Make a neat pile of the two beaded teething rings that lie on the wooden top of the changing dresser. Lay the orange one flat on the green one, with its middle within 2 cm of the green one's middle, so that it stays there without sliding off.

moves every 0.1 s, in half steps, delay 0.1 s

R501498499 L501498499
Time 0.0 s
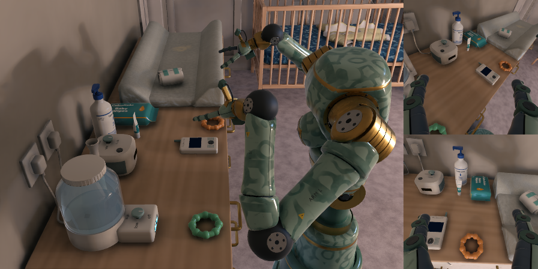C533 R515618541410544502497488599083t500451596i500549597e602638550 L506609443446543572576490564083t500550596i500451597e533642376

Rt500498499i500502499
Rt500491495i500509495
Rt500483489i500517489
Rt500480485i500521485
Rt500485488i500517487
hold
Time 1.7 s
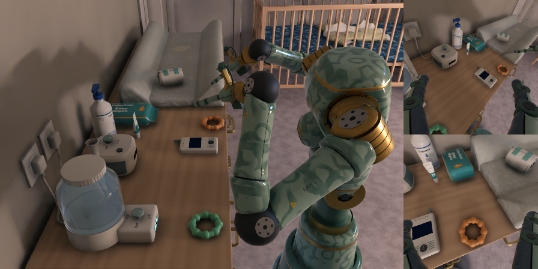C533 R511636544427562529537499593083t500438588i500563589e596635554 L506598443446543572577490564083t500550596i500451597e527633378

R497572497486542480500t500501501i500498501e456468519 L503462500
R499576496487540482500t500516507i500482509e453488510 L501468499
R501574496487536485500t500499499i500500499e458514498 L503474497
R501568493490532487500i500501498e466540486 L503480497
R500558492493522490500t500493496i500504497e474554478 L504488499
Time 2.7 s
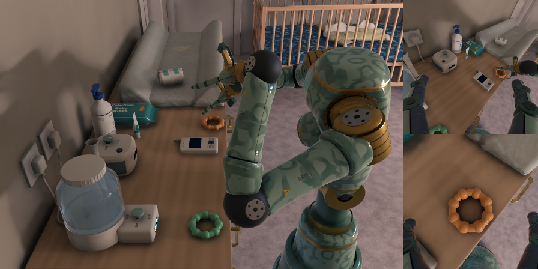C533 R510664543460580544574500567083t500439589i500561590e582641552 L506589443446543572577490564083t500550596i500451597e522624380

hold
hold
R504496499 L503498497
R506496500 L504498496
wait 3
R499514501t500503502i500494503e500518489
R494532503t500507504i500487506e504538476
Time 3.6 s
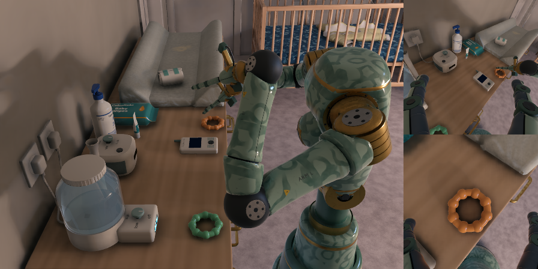C533 R510664543460580544574500567083t500439589i500561590e583640553 L507589443446543572577490564083t500550596i500451597e522624380

R492546506t500503502i500495503e504552465
R492552506t500507504i500489505e505556458
R492550506t500499500i500505498e505550458
R494544506e504540465
R497534503t500497498e502530472
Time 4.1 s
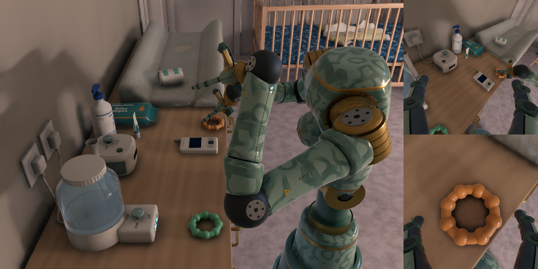C533 R507676545460580544574500567083t500445593i500551595e584652544 L507589443446543572577490564083t500550596i500451597e522624380

R499522501i500503498e501522479
R500510500
hold
hold
Rt500507505i500494504
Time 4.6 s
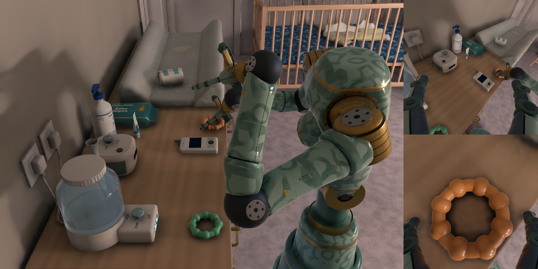C533 R507681546460580545574500567083t500442591i500557592e585657539 L507589443446543572577490564083t500550596i500451597e522624380

Rt500512505i500488505
Rt500513504i500488504
Rt500510501i500488502
Ri500494501
Rt500494499i500498501
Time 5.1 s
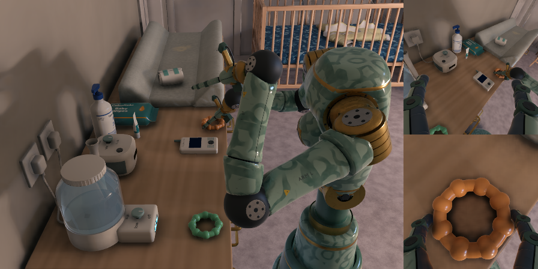C533 R507681546460580544574500567078t500456596i500545596e585657539 L507589443446543572577490564083t500550596i500451597e522624380

Rt500498501i500489503
Rt500505503i500479503
Rt500511503i500475501
Rt500512503i500479501
Rt500517504i500477498
hold
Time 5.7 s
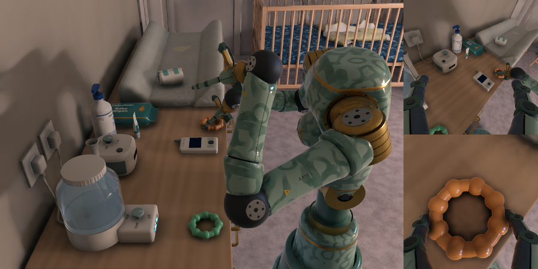C533 R507681546460580545574500567075t500452597i500539598e585657539 L507589443446543572577490564083t500550596i500451597e522624380

hold
R501480499
R501458496
R498436490501498501500
R498424479500492500500e471484516
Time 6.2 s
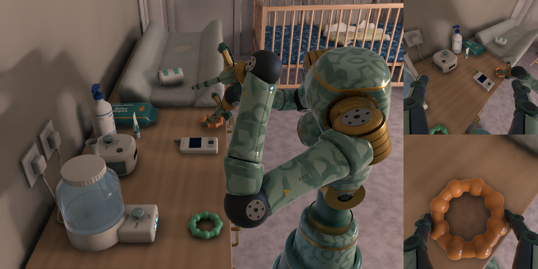C533 R507677545459580544574500567073t500453597i500537598e584656540 L507589443446543572577490564083t500550596i500451597e522624380

R494420458500482500500e462482516
R488424438500472500500e453484510
R483442420500466500500e448492499
R480464408500462500500e445502488
R482484404500462500500e450510479
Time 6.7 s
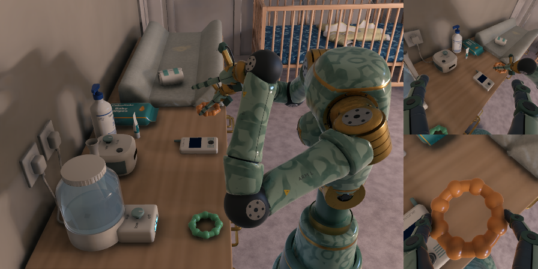C533 R503659532452580536560500580073t500454597i500537598e574653543 L507589443446543572577490564083t500550596i500451597e522624380

R482494407500462500500e454512475
R485496410500462500500e457512472
R488498412500462500500e460512472
R489498414500462500500e463510469
R490498415500462500500e464510468
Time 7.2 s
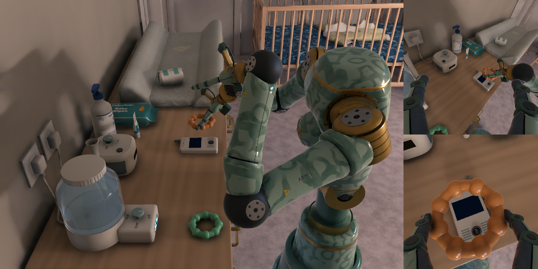C533 R498657508442580518529500596073t500454597i500537598e562656536 L507589443446543572577490564083t500550596i500451597e522624380

R493498415500462500500e464508468
R495500417500464500500
R495498417499464501500 L503498500
R498498417499462501500
R499498415500462500500
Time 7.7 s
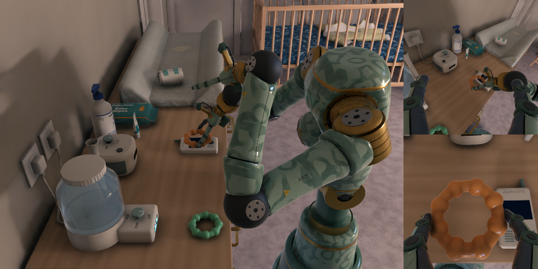C533 R495657485440580497495500600073t500454597i500537598e553658527 L507589443446543572577490564083t500550596i500451597e522624380

R502498415500462500500
R505498412500462500500e466498461
R506498411500462500500
R506498408500462500500
R509500405500462500500
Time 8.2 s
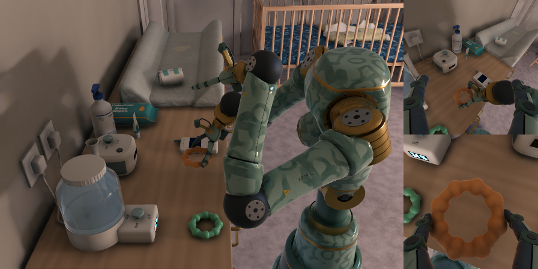C533 R495657462445580477461499592073t500454597i500537598e545659516 L507589443446543572577490564083t500550596i500451597e522624380

R511500402500464500500
R513502401500464500500
R513506406500468500500t500514503i500478499e477492447
R512510419500474500500e484492454
R511510438499486501500e491496461
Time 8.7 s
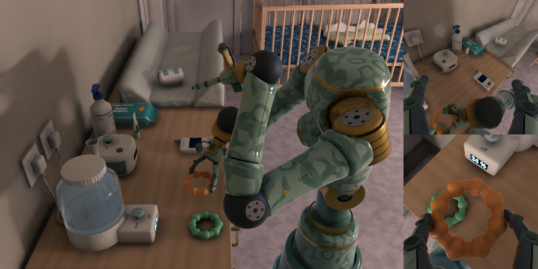C533 R498658435455580461433499574073t500453597i500537598e538658501 L507589443446543572577490564083t500550596i500451597e522624380

R511508455499494501500
R507504476
hold
hold
hold
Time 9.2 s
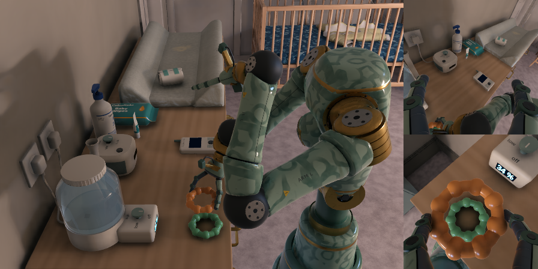C533 R499660425458580457428499570073t500453597i500537598e537657494 L507589443446543572577489564083t500550596i500451597e522624380

hold
hold
R501500504
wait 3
R506514500497500500500
R508532497494500503500
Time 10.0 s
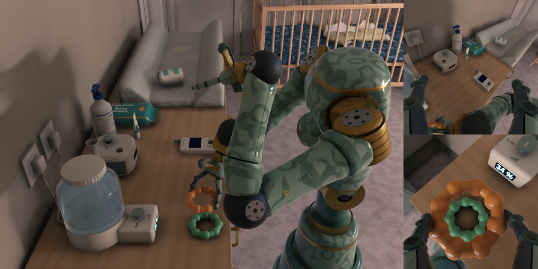C533 R499660425458580457428499570073t500453597i500537598e537657494 L507589443446543572577489564083t500550596i500451597e522624380

R510546498493500504500
R508550500493500504500
R506548500494500503500
R506540500
R504530501
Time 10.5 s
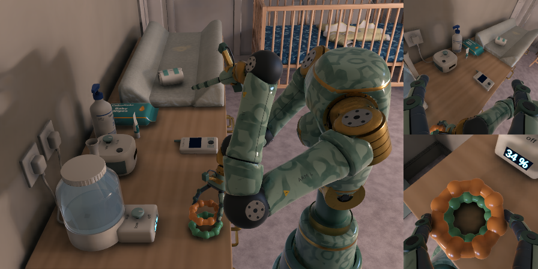C533 R501672424456576453428501570073t500453597i500537598e544663498 L507589443446543572577490564083t500550596i500451597e522624380

R501520501
R501510501
Rt500513503i500477499
hold
hold
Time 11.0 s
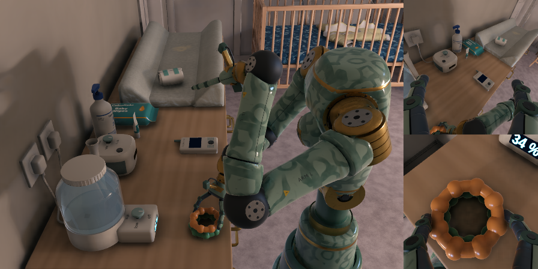C533 R501677424456576453428501570073t500453597i500537598e546664498 L507589443446543572577489564083t500550596i500451597e522624380

Rt500506502i500489501
Rt500501500i500501500
Rt500498500i500502500
Rt500496498i500504500
Rt500490494i500514497
Ri500515496
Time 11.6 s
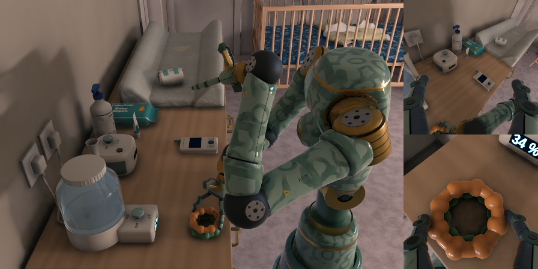C533 R501677424456576453428501570081t500449596i500541598e546664498 L507589443446543572577489564083t500550596i500451597e522624380

Rt500497498
Rt500501501i500505498
hold
hold
hold
hold
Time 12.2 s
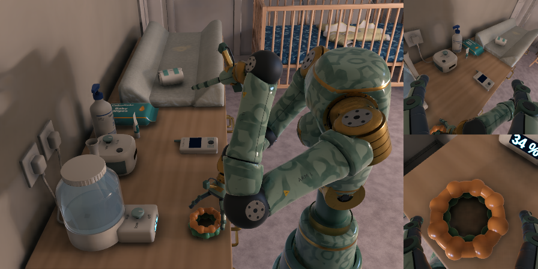C533 R501677424456576453428501570083t500445593i500555594e546664498 L507589443446543572577489564083t500550596i500451597e522624380

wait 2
R504490501t500493495i500507495
R507472507
R513454513e485488507
R519440521
R527434527
R532432534
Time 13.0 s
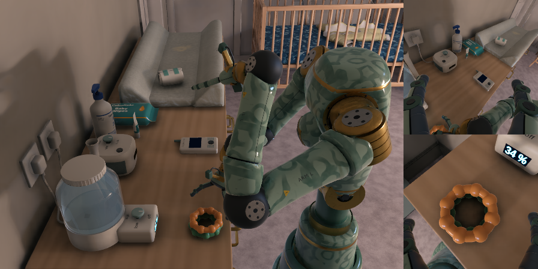C533 R503668427456576453428501570083t500438588i500561589e544662500 L507589443446543572577489563083t500550596i500451597e522624380

R533440535
R529452531
R521468521
hold
hold
